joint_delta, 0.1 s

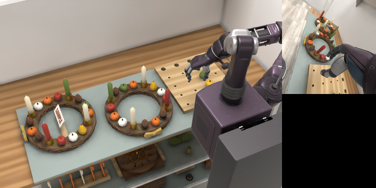R joints 112 63 -110 140 -97 47 -157, 360 -91 1081, 0 1 -100, 52 85 1, 44, tips 13 11 104, 19 68 106, 5 68 105, -8 34 55, -18 33 50. Torso joints 725. Base. Camera -514 516 2074, 64 -27 -72, -40 -92 -1

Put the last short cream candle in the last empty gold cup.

R503540498492541506419501t500500500i500500500r500500500l500500500 B500500500
